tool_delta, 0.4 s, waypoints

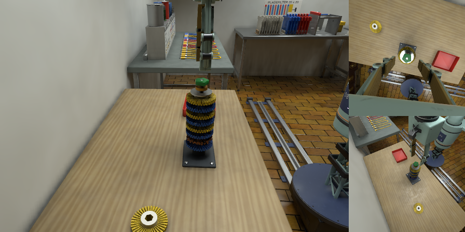R 85 189 701, 0 100 0, -2 0 100, 88. Camera 561, -1 49 87, 100 2 0

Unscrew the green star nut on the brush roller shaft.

R500500554500500474480
